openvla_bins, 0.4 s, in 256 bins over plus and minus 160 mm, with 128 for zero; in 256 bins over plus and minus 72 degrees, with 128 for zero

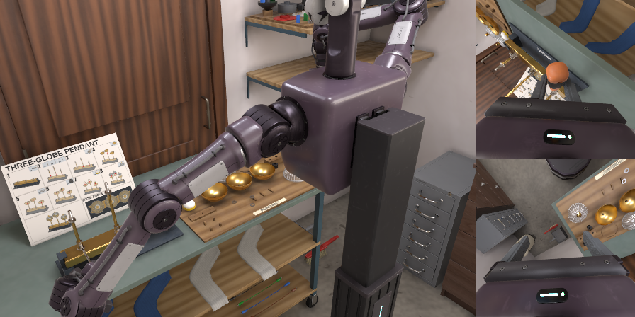R 342 -239 1547, 11 88 46, -99 15 -6, 110. L -407 339 1131, -2 10 100, -61 79 -9, 33. Base. Camera 933, -4 -87 -49

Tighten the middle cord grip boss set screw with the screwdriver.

128 128 128 128 128 128 255 128 131 125 137 134 115 0 128 128 128
